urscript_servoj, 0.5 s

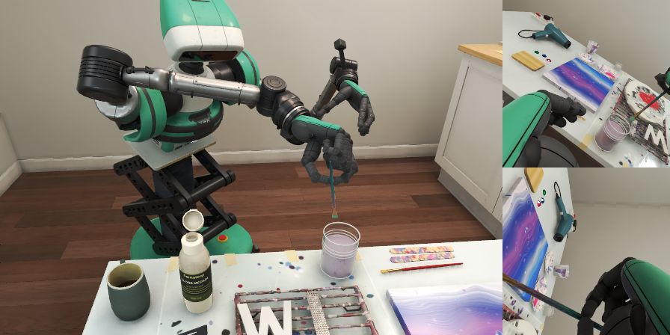R joints -25 145 51 93 -126 51 -153, 751 -219 242, 53 -60 -59, 82 55 17, 0, tips 18 37 106, 19 51 108, 6 45 63, -10 43 56, -22 42 51. L joints 63 22 -6 112 64 -83 59, 599 83 236, -2 -88 -47, -100 2 1, 96, tips 15 12 123, 21 -106 124, 4 -106 125, -13 -107 122, -28 -104 102. Torso joints 83. Camera 999 -729 590, -57 66 -49, 76 65 0
servoj([-0.4414, 2.5286, 0.8967, 1.6206, -2.1955, 0.8937, -2.6628]) # right
rq_move(255) # right
set_thumb([0.018, 0.037, 0.106]) # right
set_index([0.019, 0.051, 0.108]) # right
set_middle([0.006, 0.045, 0.063]) # right
set_ring([-0.010, 0.043, 0.056]) # right
set_little([-0.022, 0.042, 0.051]) # right
servoj([1.0995, 0.3835, -0.0975, 1.9582, 1.1178, -1.4555, 1.0374]) # left
rq_move(0) # left
set_thumb([0.015, 0.012, 0.123]) # left
set_index([0.021, -0.106, 0.124]) # left
set_middle([0.004, -0.106, 0.125]) # left
set_ring([-0.013, -0.107, 0.122]) # left
set_little([-0.028, -0.104, 0.102]) # left
set_torso([0.083])

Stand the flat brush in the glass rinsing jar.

servoj([-0.4720, 2.5648, 0.8769, 1.5613, -2.2043, 0.7970, -2.7546]) # right
set_thumb([0.018, 0.040, 0.105]) # right
set_index([0.020, 0.047, 0.106]) # right
set_middle([0.006, 0.045, 0.064]) # right
set_ring([-0.010, 0.044, 0.055]) # right
